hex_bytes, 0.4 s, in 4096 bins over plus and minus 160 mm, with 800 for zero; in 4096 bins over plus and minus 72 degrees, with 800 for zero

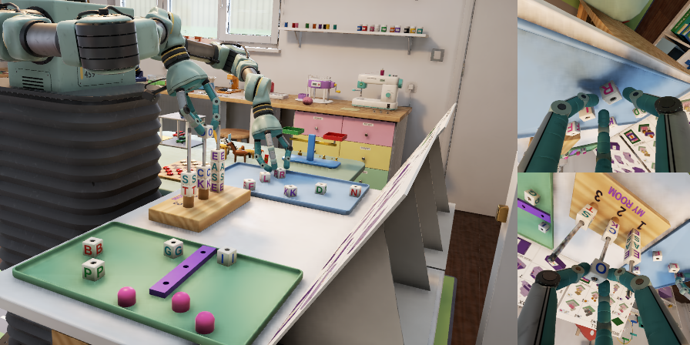R -106 197 1035, 47 86 -21, 42 -1 91, 21, tips 0 -31 148, 10 7 148, -10 7 148. L 65 355 1305, 24 87 -44, 87 0 49, 33, tips 0 40 147, 15 -8 147, -15 -8 147. Base. Camera 395, 2 28 96, 100 -5 0

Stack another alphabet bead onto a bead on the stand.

93B7FC9FE800800800F568008008008008008007FE81F7FE81480086C800800800C32800800800800800800800800800800800800
